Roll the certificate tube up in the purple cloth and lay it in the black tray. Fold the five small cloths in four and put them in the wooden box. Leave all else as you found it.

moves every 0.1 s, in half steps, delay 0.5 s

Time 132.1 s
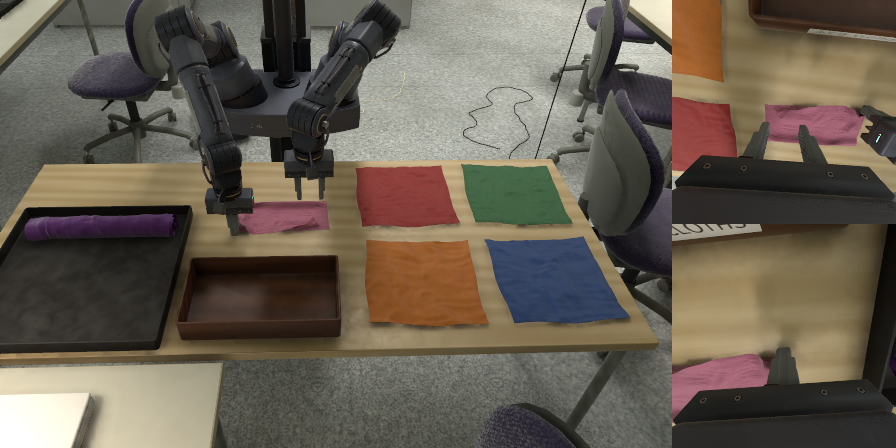C542 R436730495500600500400500495000e409620548 L485701497500599510400500494041e523618556

R544460541492500500500
R521482519
hold
R501498503500500500500
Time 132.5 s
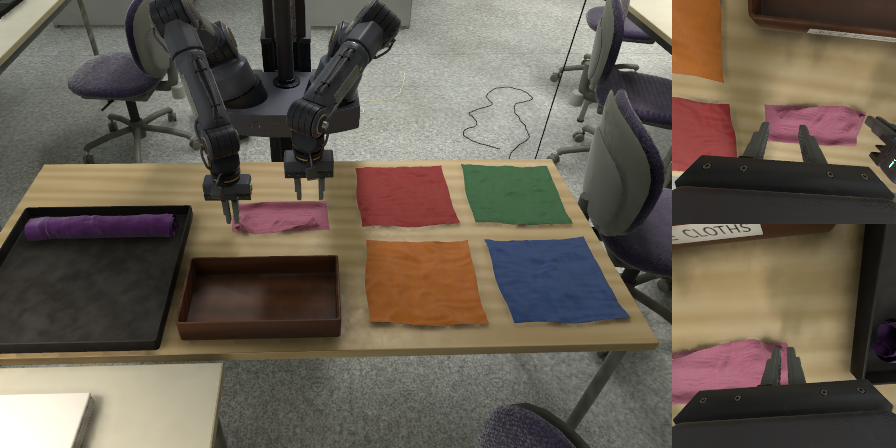C542 R437721500501600496400500495016e406610554 L485701497500599511400501494041e523618556

hold
hold
R510502514494500500503 L484510505504500501500
R525506527490500499508 L466522508510500501500
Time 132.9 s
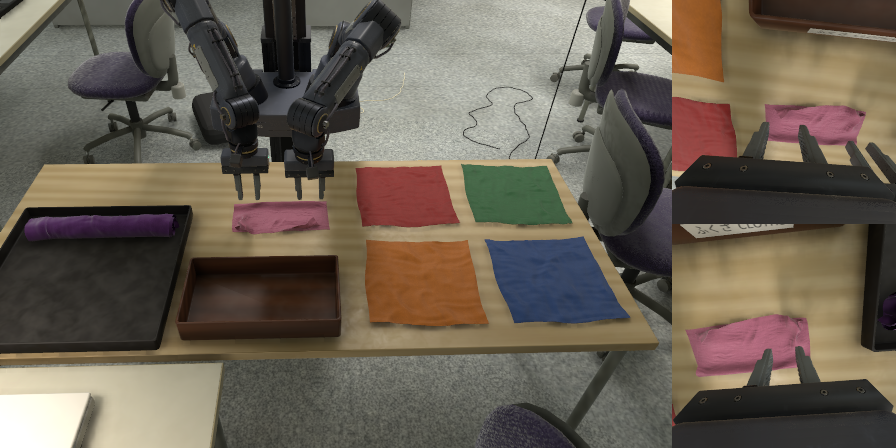C542 R446712508501599489400500495032e411601562 L486701497500599510400500494041e523618556

R539508537485500500500 L450534513516500501500
R545510544481500500510 L441540515518500502503
R547512544479500500500 L438544516521500500500
R546518542482500498500 L440548517519500500500
R540534525488500498500 L453556515512500502500
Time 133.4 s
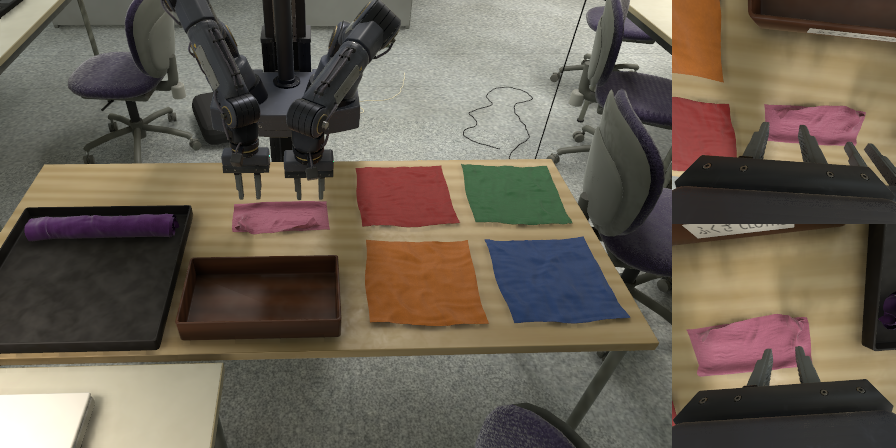C542 R446711508501599488400500495032e412600563 L485701497500599511400500494041e522618555

R536548511 L470562516
R527544502 L483554514
R517534499 L491542510500500500500
R509530499 L494534505
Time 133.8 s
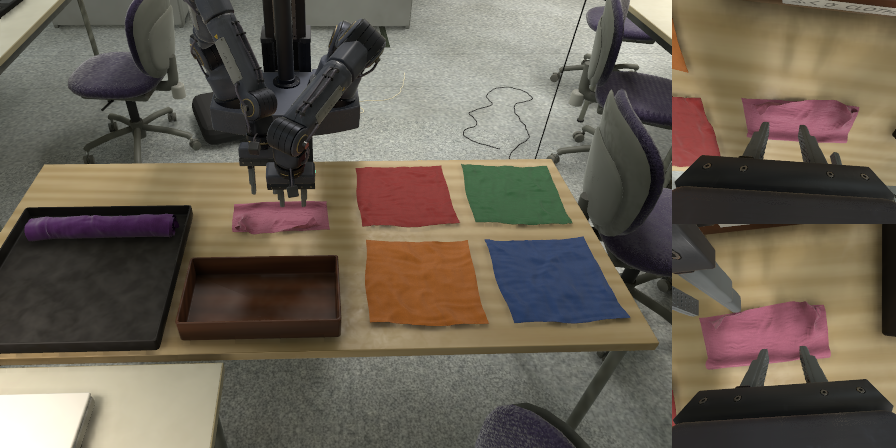C542 R456714517501597475400500495044e423596569 L473710500499597525400500494044e513629549

R502532501 L497532503
R499526502 L499526502
R499516502 L501516503
R499508502 L501508503
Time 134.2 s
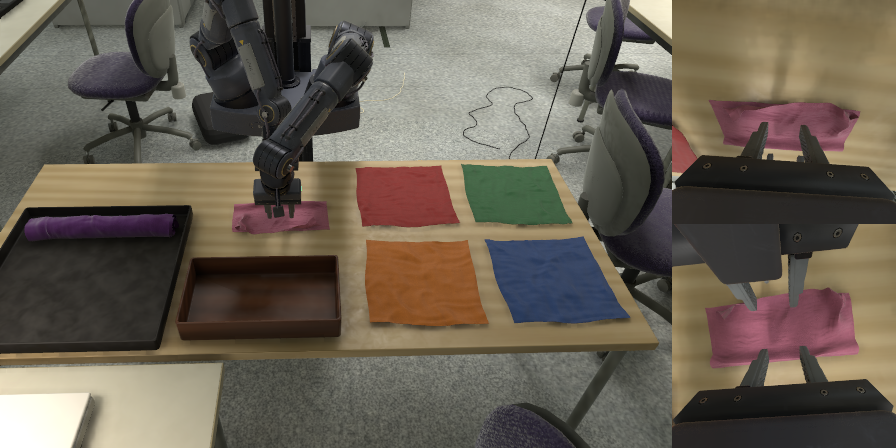C542 R463723520502595470400500495044e437599570 L466722503498595530400500494044e507638546

R499504502 L499504502
R499504502 L499504502
hold
hold
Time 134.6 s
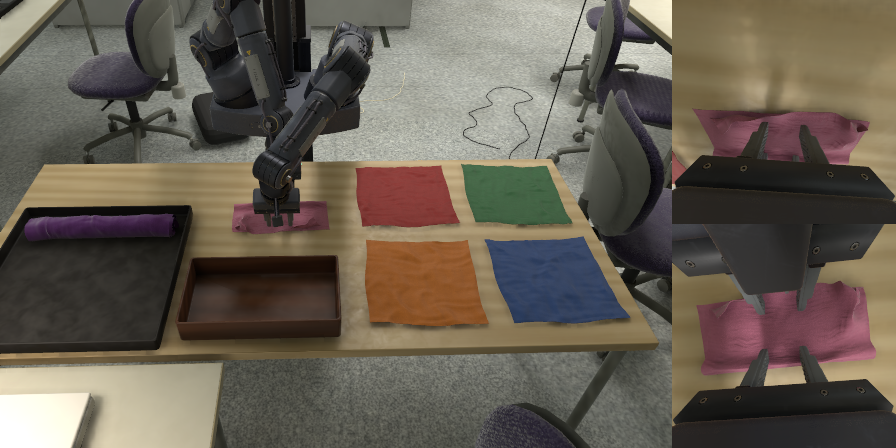C542 R464729520502595470400500495044e441604568 L465729503498595530400500494044e506642545

R499504502500500500493 L499504502500500500492
hold
hold
hold
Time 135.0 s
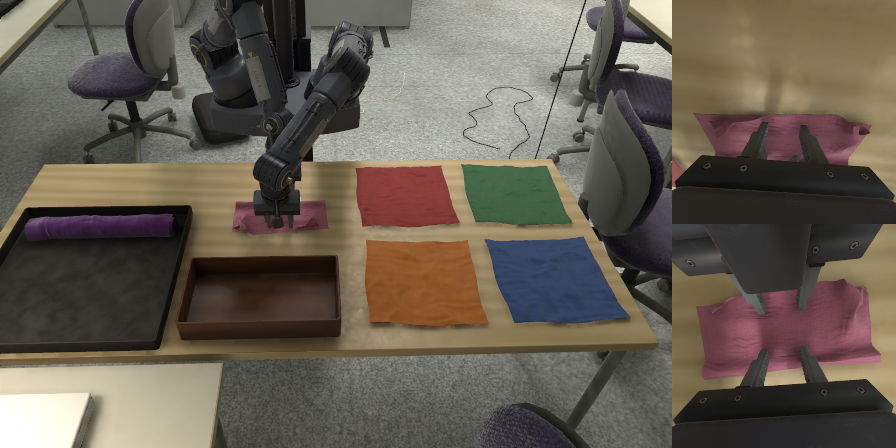C542 R464730520502595470400500495044e442604568 L465730503498595530400500494044e506642545

hold
hold
R499504502502500501492 L501504504500500500493
hold
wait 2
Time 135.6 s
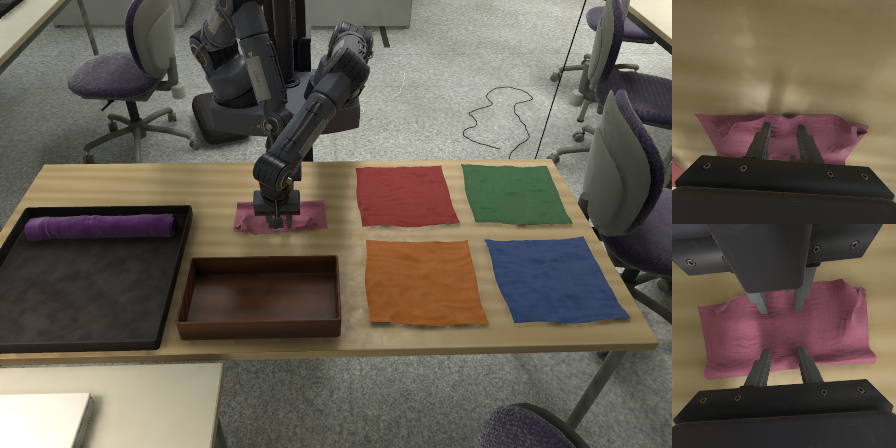C542 R464730520502595470400500495037e443605568 L465730503498595530400500494036e506642545

R499504502500500500492 L499504504500500500491
hold
hold
hold
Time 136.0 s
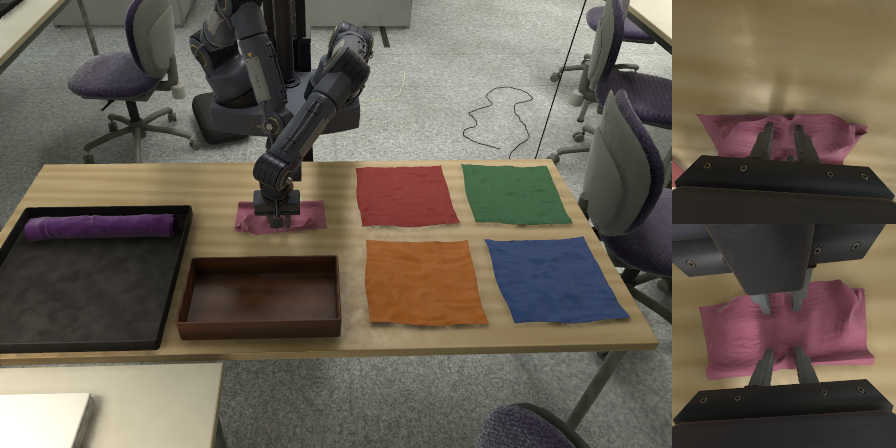C542 R464730520502595470400500495030e442605568 L465730503498595530400500494030e506642545

R497504503500500500492 L499504502500500500493
hold
hold
R499504504
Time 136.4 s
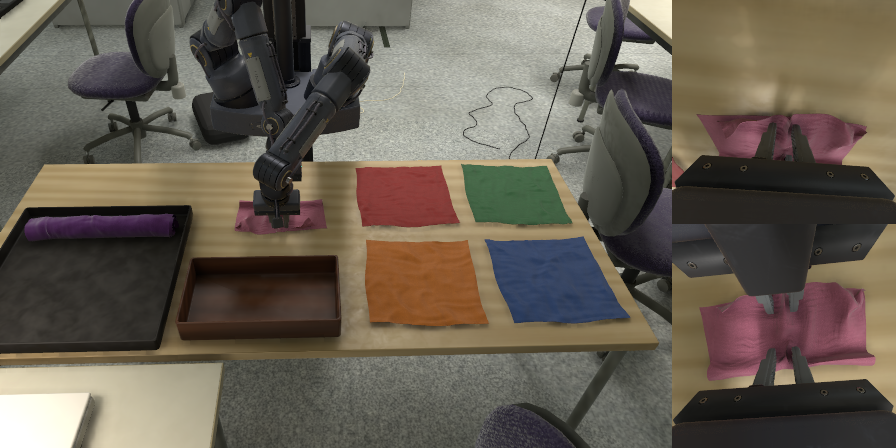C542 R465730520502595470400500495022e442605568 L465730503498595530400500494021e506642545

R499504504500500500492 L501504504500500500494
hold
hold
hold
hold
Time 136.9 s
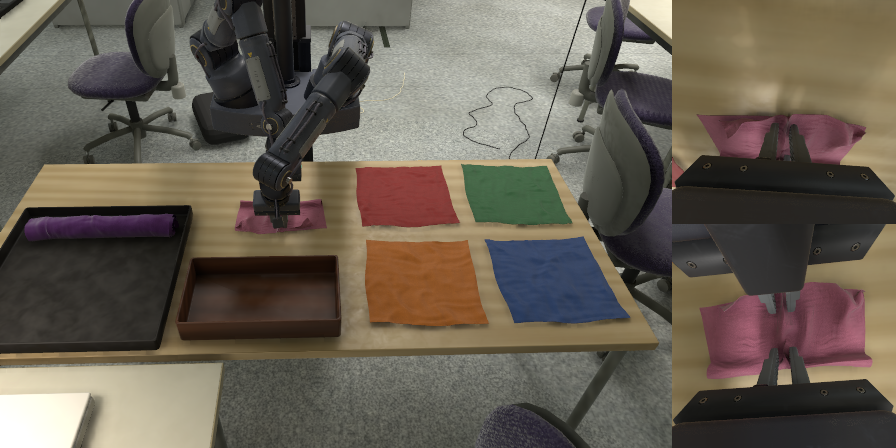C542 R464730520502595470400500495015e442605568 L465730503498595530400500494014e506642545

R499504504502500501500
R499504504502500501505
hold
R499498502500500500500 L499498502
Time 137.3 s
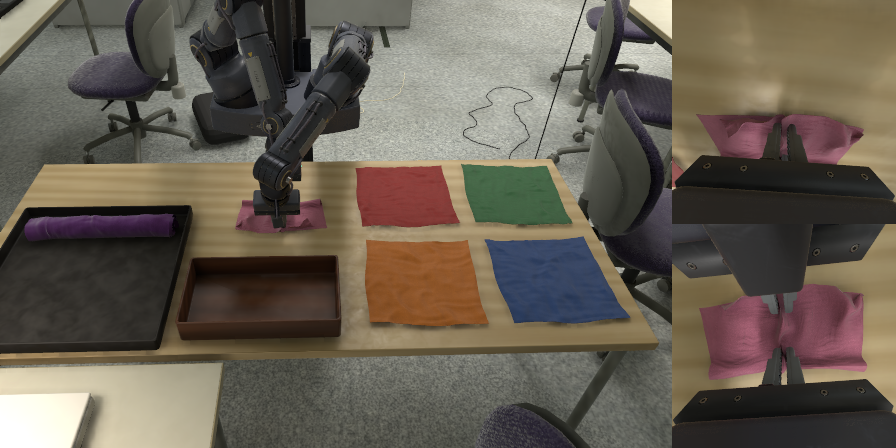C542 R464730520502595469400501495007e442605568 L465730503498596530400500494008e506642545

hold
R500500500500500500497 L499500502500500500497
R499500502
hold
L501500503500500500506
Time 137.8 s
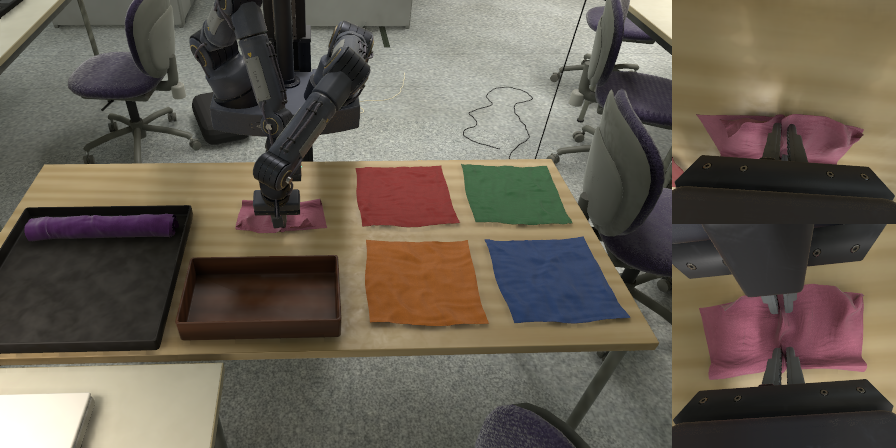C542 R464730520502595470400500495007e442605568 L465730503498596530400500494008e506642545

hold
hold
hold
R497502501500500500495 L499502502500500500495
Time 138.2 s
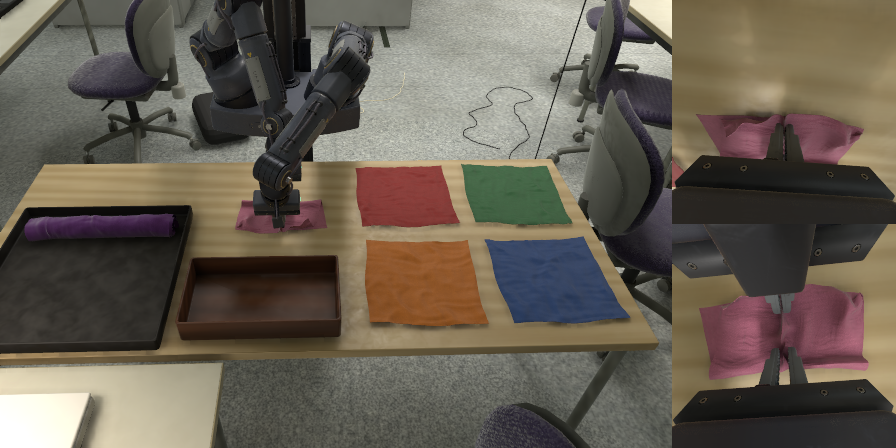C542 R464730520502595470400500495012e442604568 L465730503498595530400500494002e506642545

R497502503
R497504503
L502504501
hold
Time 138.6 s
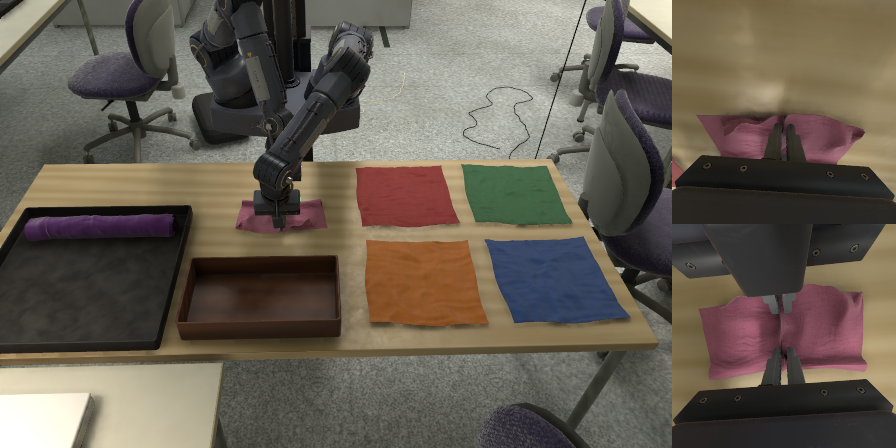C542 R464730520502595470400500495008e442604568 L465730503498595530400500494006e506642545

hold
R499502504 L499502502498500499500
R499500504 L499500502
hold
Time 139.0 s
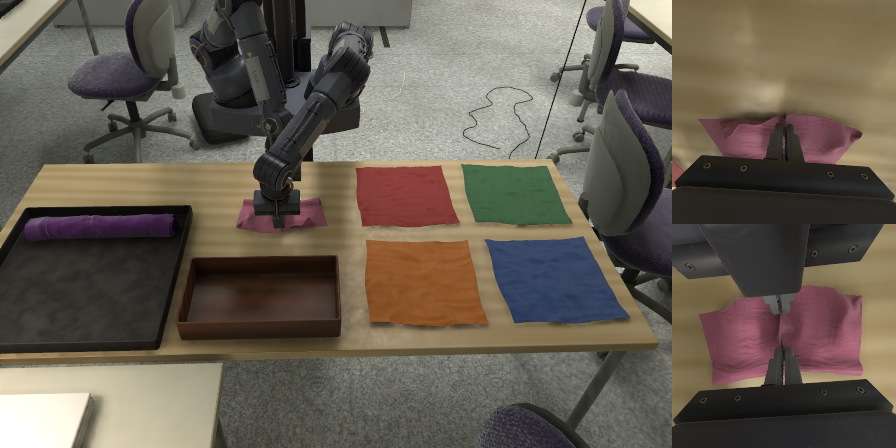C542 R464730520502595470400501495003e442604568 L465730503498595530400500494002e506642545

hold
R497494501 L501492503
R497486501 L501486504
R499476502 L499476504
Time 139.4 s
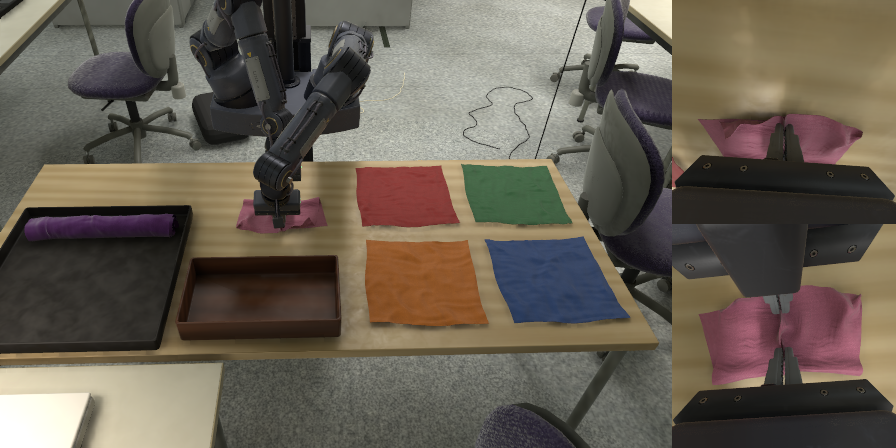C542 R464730520502595470400501495003e442604568 L465730503498596529400500494002e506642545

R500472500 L497472501
R500474500 L499472502
R499478502 L499476502
R501484503 L499484502
R501490503 L499492502
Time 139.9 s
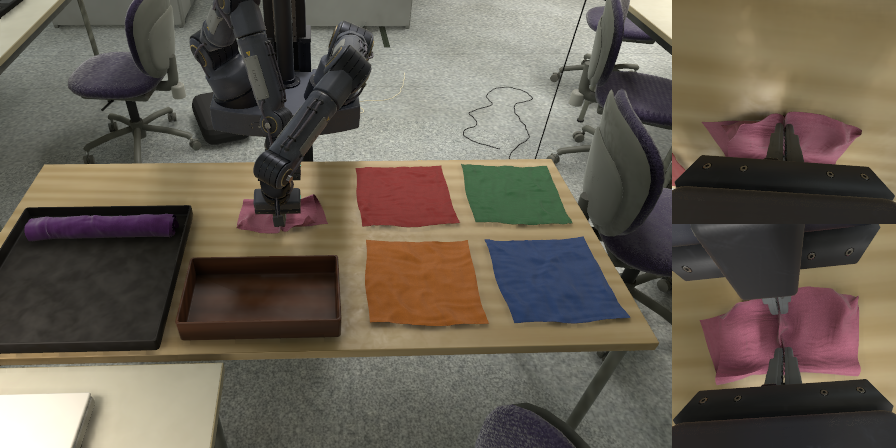C542 R464729520502595470400500495002e441603568 L465729503499596529400500494002e507641546

hold
R499498502 L499498502
hold
hold
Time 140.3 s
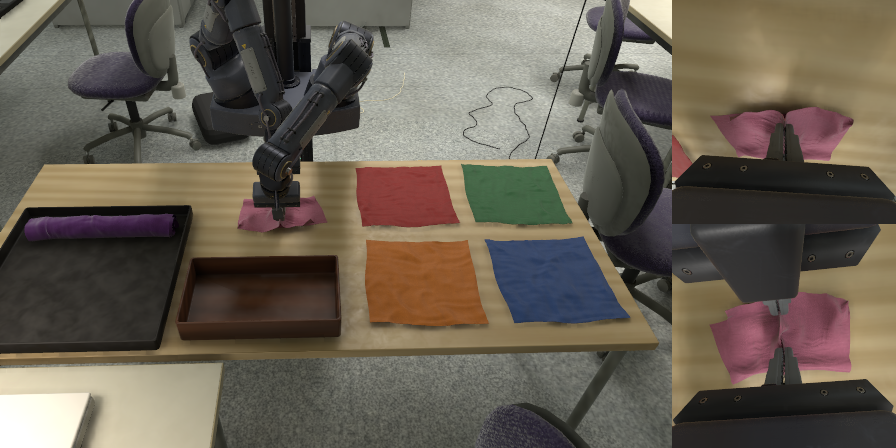C542 R464724520502595470400500495002e437600570 L465724504498596529400500494002e507637547

R499506510497500501500 L501506511
R498516520494500500500 L500514521
R500522527489500501500 L500522527
R500522525485500500500 L499524525
R500522519485500500500 L500522521
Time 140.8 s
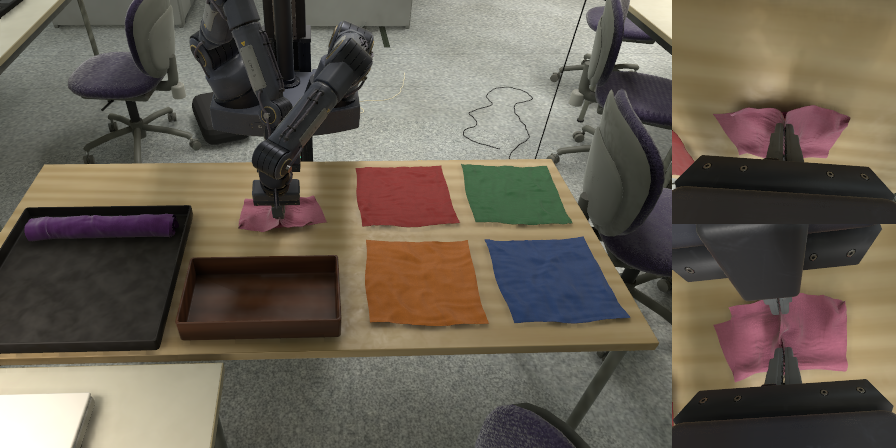C542 R464722520502595470400500495002e437600570 L465722504498596529400500494002e507637547

R498518514487500500500 L499518516
R498510508490500499500 L499514510
R499504504492500500500 L501510504500500500512
hold
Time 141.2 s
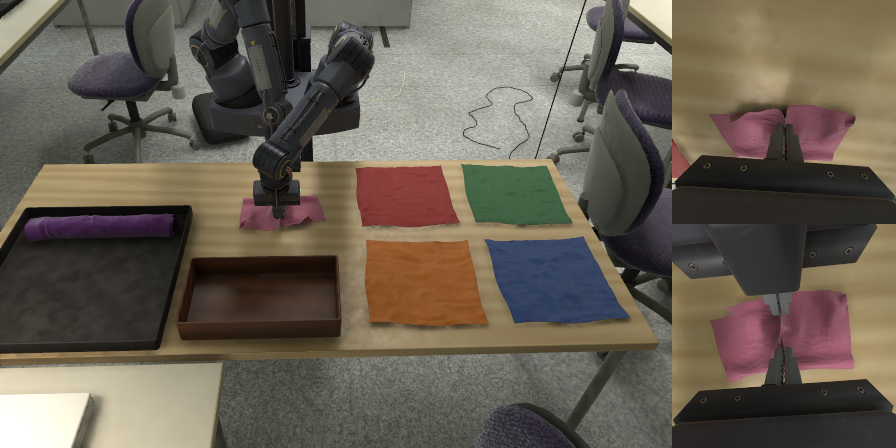C542 R464726524502594465400500495002e444600574 L465726507499596529400500494002e508636547

R499502502
hold
hold
hold
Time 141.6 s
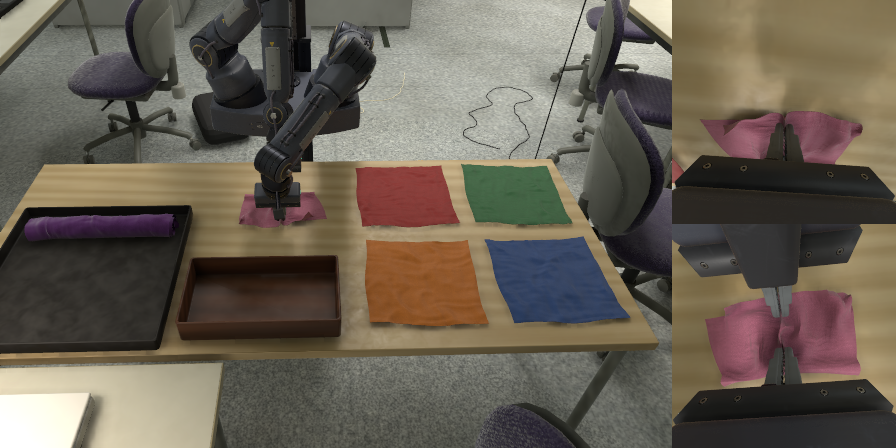C542 R464729526503590457400500495002e460605584 L465730510498596529400500494002e509636547

L499502502500500500510
hold
L499502504500502500510
hold
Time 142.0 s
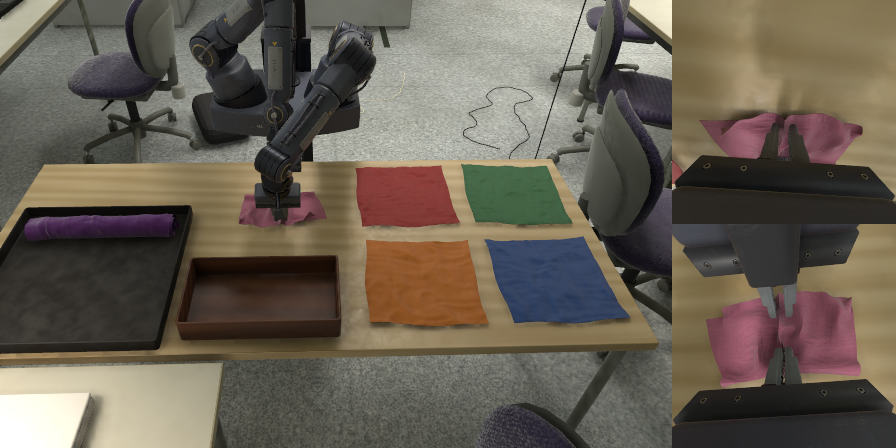C542 R464729526502590456400500494002e463606586 L465730510498596529400500494013e509637547

L499502502500500500511
hold
hold
hold
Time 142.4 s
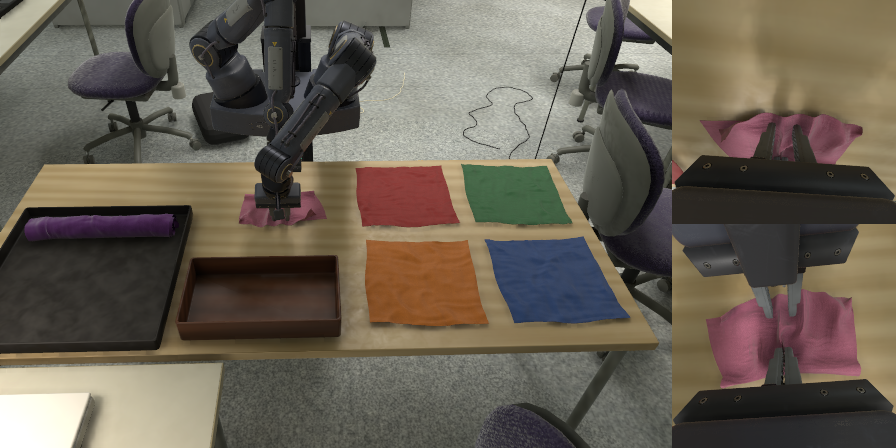C542 R464729526502590456400500494002e463606586 L465730510498596529400500494023e509637547

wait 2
L497500501498500499503
L498492499494500500503
L499482496485500500503
L500472485477500499500
L500470481471500497500
L500476481470500497500
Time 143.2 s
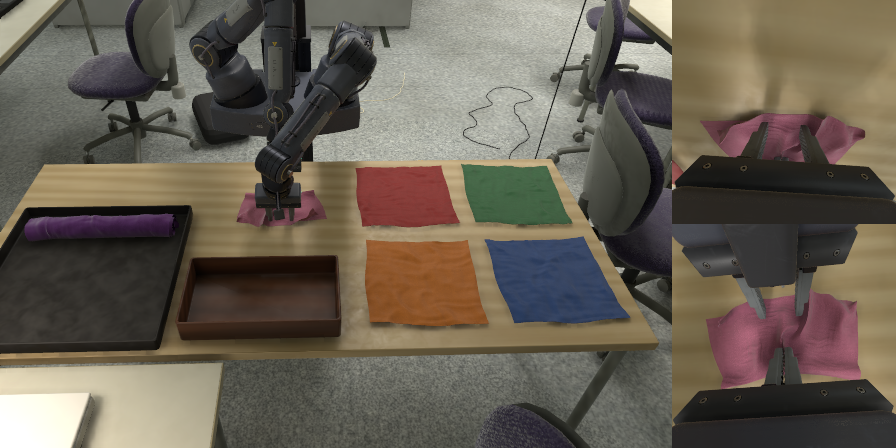C542 R464729526502590456400500494002e463606586 L465730510498596529400500495044e509637547

L500486485473500498500
L500492492481500500500
L501498498490500499500
hold
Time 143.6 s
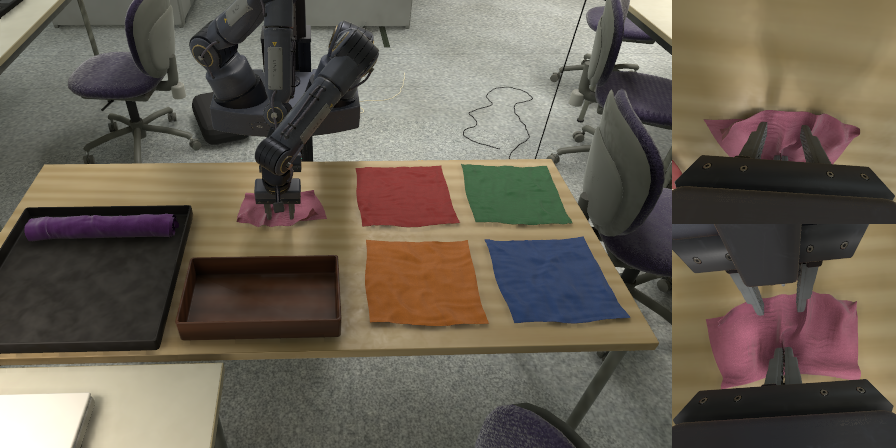C542 R464729526502590456400500494002e463606586 L465727508498598520400499495047e511631548

hold
L500498500
hold
L500500500
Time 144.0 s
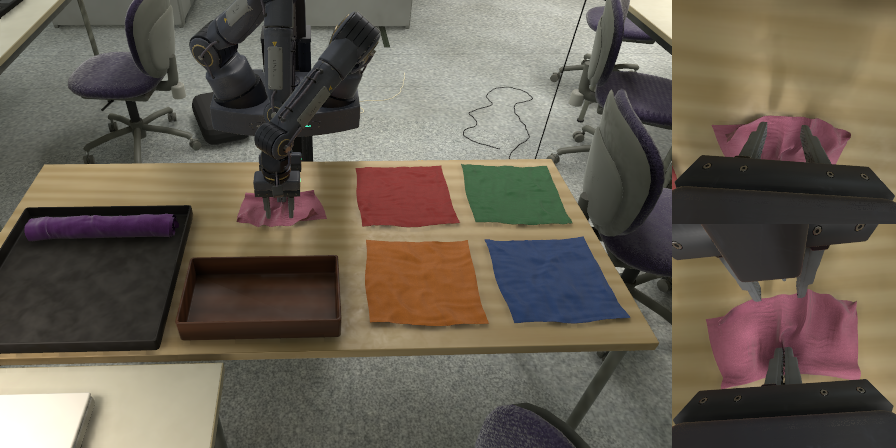C542 R464729526502590456400500494002e463606586 L465724505500600502400500495047e511623552

L501512496
L502524492
L502530494
L501526498
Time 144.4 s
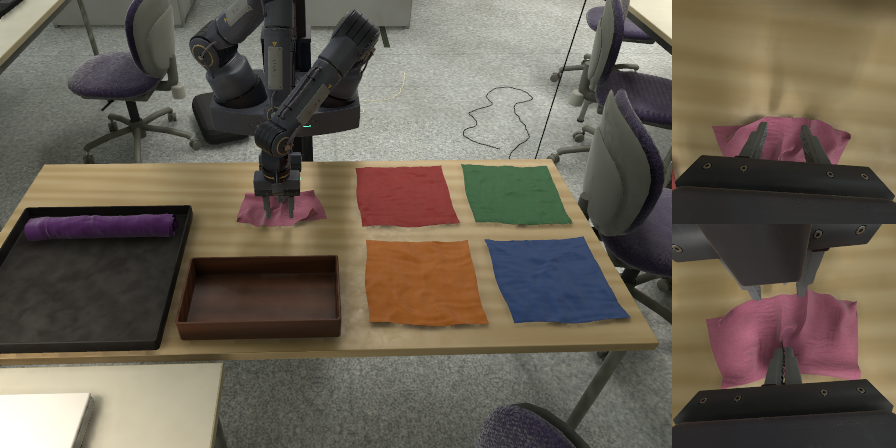C542 R464729526502590456400500494002e463606586 L465723505500600500400500495047e511622552

L500518500
L499512502
L498506506500500500497
L499502510500500500496
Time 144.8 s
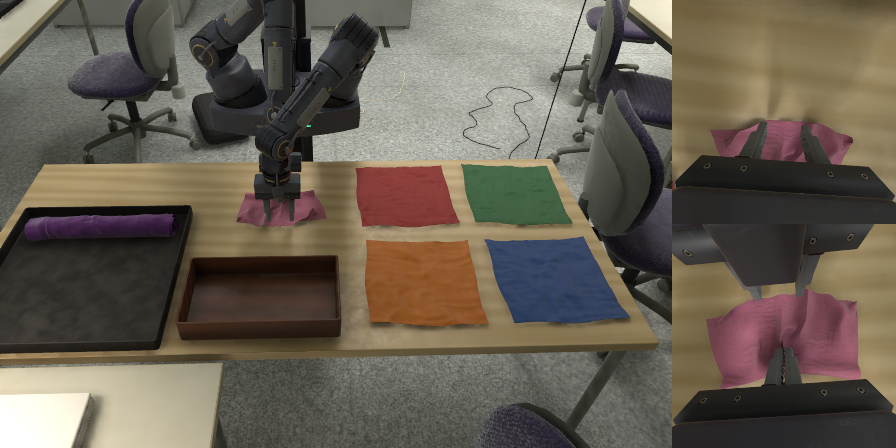C542 R464729526502590456400500494002e463606586 L465726504500600500400500495047e510625551

L500504515500500500509
L501504517
L500502519
L498502518
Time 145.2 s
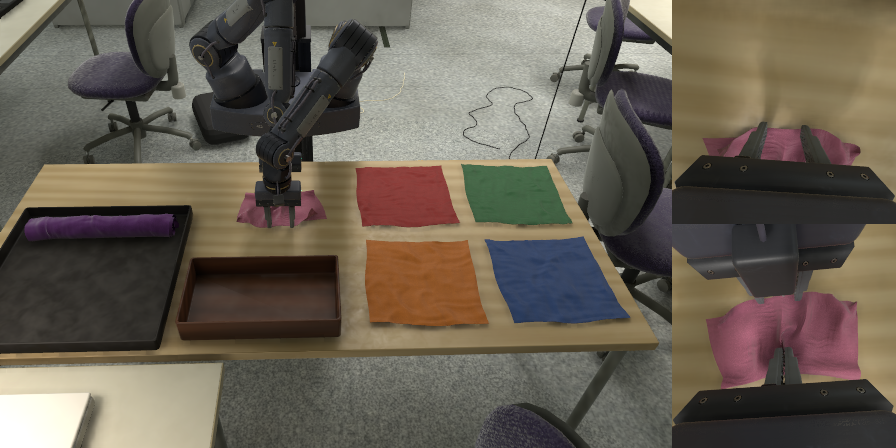C542 R464729526502590456400500494002e463606586 L465730503500600500400500495047e510627550

L499502516
L500504515
hold
hold
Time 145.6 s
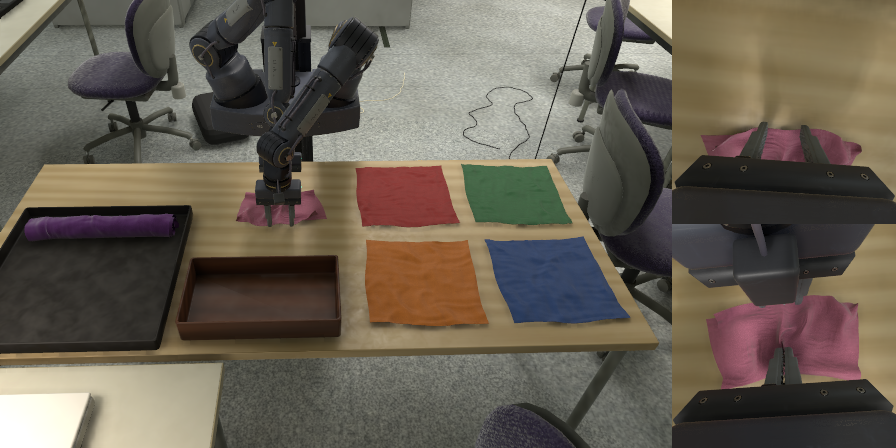C542 R464729526502590456400500494002e463606586 L465730505499600500400499495046e510626551

hold
hold
L498504506500500500490
L498504506500500500490
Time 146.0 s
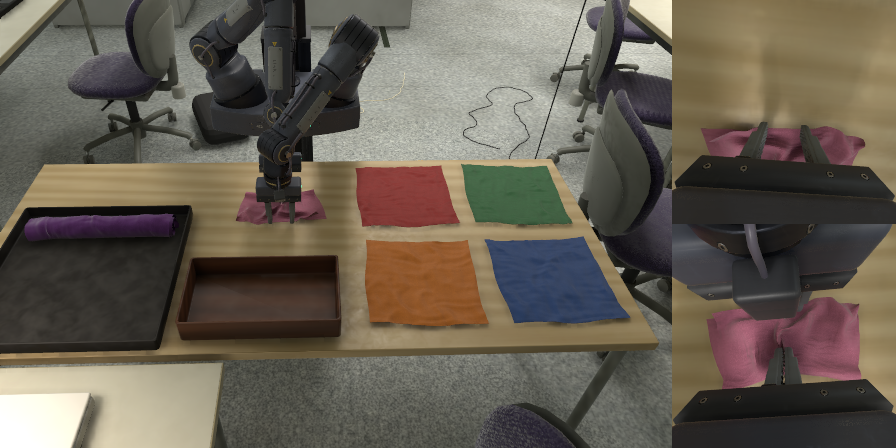C542 R464729526502590456400500494002e463606586 L465730508500600500400500494046e510625551

L501504504501500498490
hold
hold
hold
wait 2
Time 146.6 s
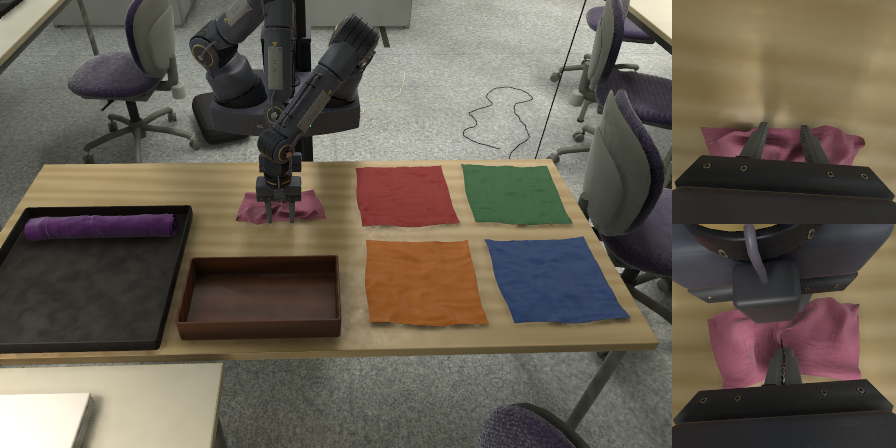C542 R464729526502590456400500494002e463606586 L465730508499600499400499494046e511624551

L501504504500500500493
hold
hold
hold
L501504504501500498490
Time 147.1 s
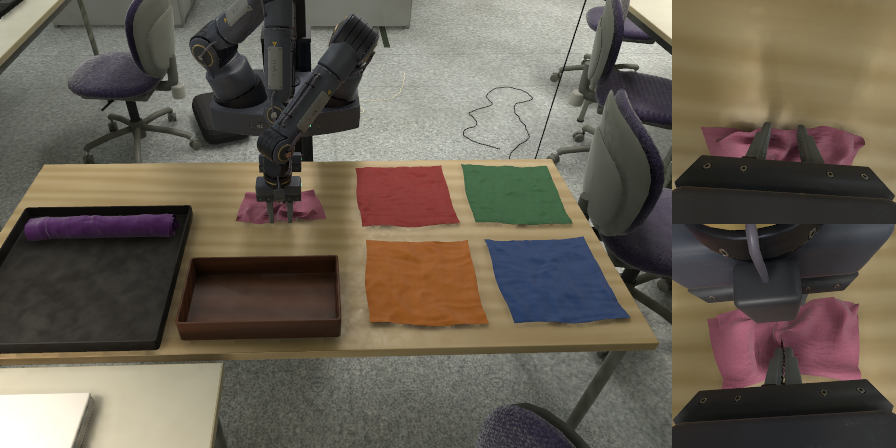C542 R464729526502590456400500494002e463606586 L465730508500600500400500494036e510624551

hold
hold
hold
L501504503501500498491
hold
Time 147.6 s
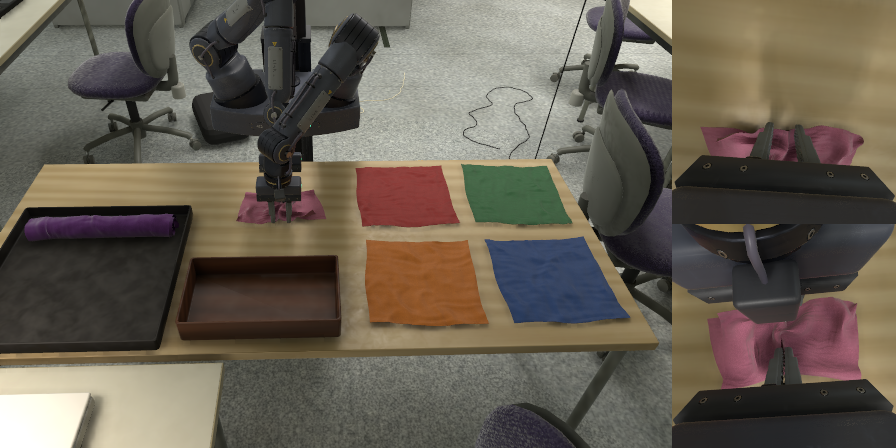C542 R464729526502590456400500494002e463606586 L465730508499600500400499494029e511624551

hold
hold
L501504503500500500494
L501504503500500500494
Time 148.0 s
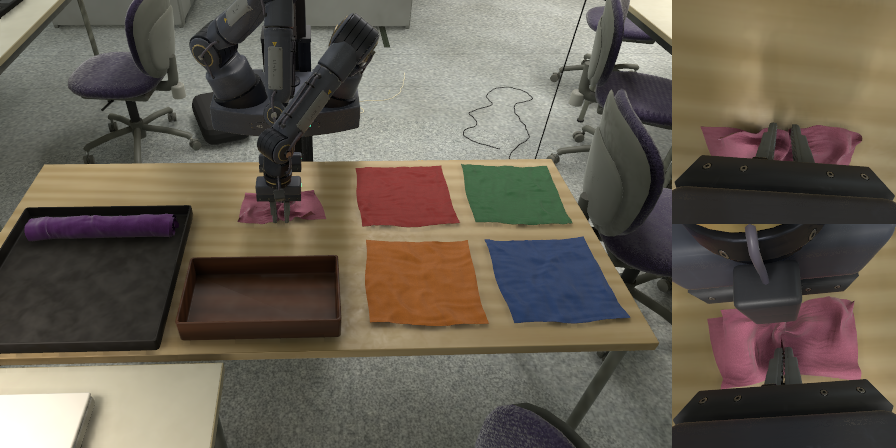C542 R464729526502590456400500494002e463606586 L465730508499600500400499494013e510624551

L499506504
hold
hold
hold
hold
